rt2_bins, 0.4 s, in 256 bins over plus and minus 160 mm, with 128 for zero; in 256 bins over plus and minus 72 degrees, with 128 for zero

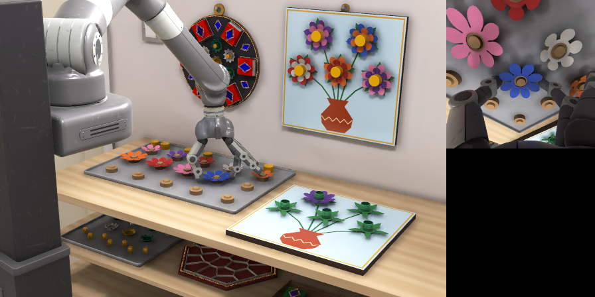R 626 131 830, -2 -7 -100, 81 -58 3, 74, tips 0 -50 176, 30 124 157, 0 47 178, -30 122 160. Base. Camera -680 -1134 1527, 69 65 -32, 69 -72 1

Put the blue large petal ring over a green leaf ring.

0 129 128 129 128 128 128 162 128 129 127 128 122 133 128 126 128 128 124 131 128 128 128
